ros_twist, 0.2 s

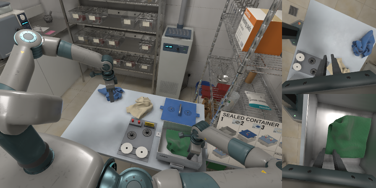R 465 -454 23, 4 0 -100, 100 1 4, 32. L 596 74 207, 0 0 -100, 86 51 0, 18. Base. Camera -52 -285 912, 71 19 -68, 27 -96 2

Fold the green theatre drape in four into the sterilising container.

right_twist: {linear: {x: 0.004, y: 0.000, z: -0.015}, angular: {x: 0.00, y: 0.00, z: 0.00}}
right_gripper: {position: 0.032}
left_twist: {linear: {x: 0.000, y: 0.000, z: 0.000}, angular: {x: 0.00, y: 0.00, z: 0.00}}
left_gripper: {position: 0.018}
cmd_vel: {linear: {x: 0.000, y: 0.000}, angular: {z: 0.00}}
